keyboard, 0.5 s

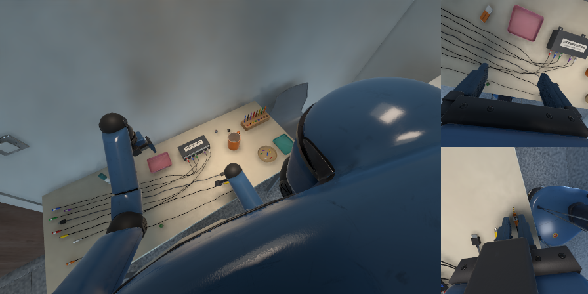R 96 891 314, 19 98 8, 39 0 -92, 17. L -337 652 364, 1 100 5, 82 -4 57, 94. Base. Camera 940, 0 85 53, 100 0 0

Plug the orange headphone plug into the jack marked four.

R> a8 f25 s3
